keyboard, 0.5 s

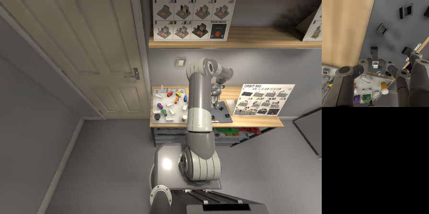R 429 791 595, -11 99 -10, 32 -6 -95, 12, tips 0 -19 175, 30 94 177, 0 16 177, -30 95 176. Base. Camera 897, 0 84 55, 100 0 0

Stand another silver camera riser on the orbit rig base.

> a1 f8 w1 x12
